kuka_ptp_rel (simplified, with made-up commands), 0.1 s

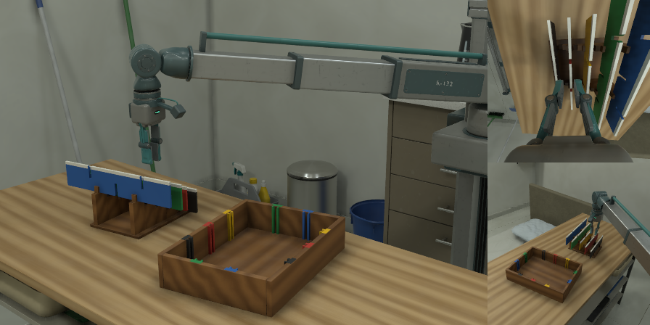R joints 33 97 230 230 0 -97 47, 813 -500 969, 0 0 -100, 98 18 0, 18. Torso joints 591. Base. Camera 1861 796 1470, -69 -66 -30, -68 73 -2

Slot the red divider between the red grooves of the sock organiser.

PTP_REL {A1 0.05, A2 -0.18, A3 1.1, A4 1.1, A5 0.00, A6 0.17, A7 -0.05}
